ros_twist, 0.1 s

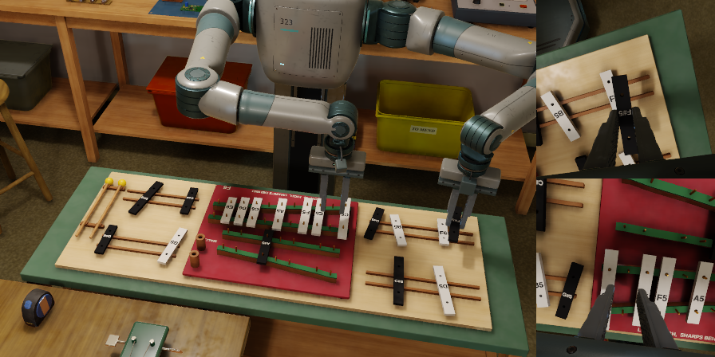R 532 134 911, 0 0 -100, -1 -100 0, 35. L 529 435 910, 0 0 -100, 15 99 0, 21. Base. Camera 1650 160 1909, -76 -13 -64, -18 98 1

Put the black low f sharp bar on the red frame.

right_twist: {linear: {x: 0.099, y: -0.256, z: 0.000}, angular: {x: 0.02, y: -0.01, z: -0.07}}
right_gripper: {position: 0.035}
left_twist: {linear: {x: 0.100, y: -0.275, z: 0.005}, angular: {x: 0.00, y: 0.00, z: 0.08}}
left_gripper: {position: 0.000}
cmd_vel: {linear: {x: 0.000, y: 0.000}, angular: {z: 0.00}}
